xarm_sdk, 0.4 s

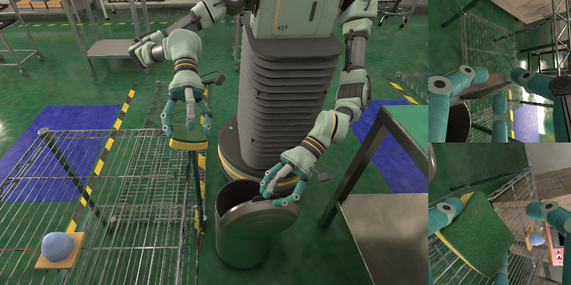R 554 -354 779, 84 6 -54, 39 -75 54, 80, tips 0 -54 147, 37 21 146, -39 26 147. L 640 -148 625, 51 -68 -54, 38 -39 84, 32, tips 0 23 147, 21 -12 147, -22 -12 147. Camera 1006 -288 1161, -73 -1 -69, 1 100 -2
right.set_servo_cartesian([554.2, -353.8, 779.4, 135.0, -40.5, 60.9])
right.set_gripper_position(477)
right.move_thumb(0.0, -54.2, 146.8)
right.move_index(37.0, 21.0, 146.5)
right.move_middle(-39.3, 25.5, 147.1)
left.set_servo_cartesian([640.1, -148.2, 624.9, 122.4, 3.4, 38.9])
left.set_gripper_position(192)
left.move_thumb(0.0, 23.5, 146.9)
left.move_index(20.7, -11.7, 146.9)
left.move_middle(-21.5, -12.3, 146.5)

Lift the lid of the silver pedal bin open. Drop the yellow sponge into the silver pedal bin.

right.set_servo_cartesian([538.7, -261.6, 721.6, 134.9, -40.1, 71.3])
right.set_gripper_position(386)
right.move_thumb(0.0, -51.3, 146.9)
right.move_index(36.9, 21.1, 146.5)
right.move_middle(-35.5, 20.5, 146.4)
left.set_servo_cartesian([631.7, -143.2, 620.4, 123.0, 3.4, 39.6])
left.set_gripper_position(102)
left.move_thumb(0.0, 13.9, 146.9)
left.move_index(13.3, -7.2, 147.0)
left.move_middle(-15.6, -8.3, 146.6)
